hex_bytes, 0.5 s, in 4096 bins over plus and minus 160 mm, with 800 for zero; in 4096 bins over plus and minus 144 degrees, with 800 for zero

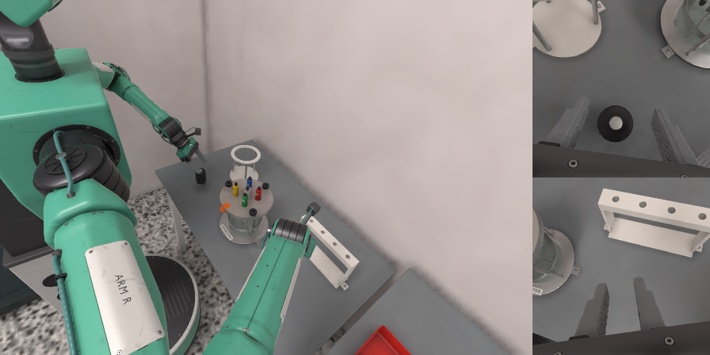R 160 622 417, 27 82 50, 88 0 -47, 28. L -206 759 877, 57 82 -8, -14 -1 -99, 68. Base. Camera 895, 8 67 74, 99 -12 0

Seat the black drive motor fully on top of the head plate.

800800800800800800BFA6537DCA508057FC803616800800800
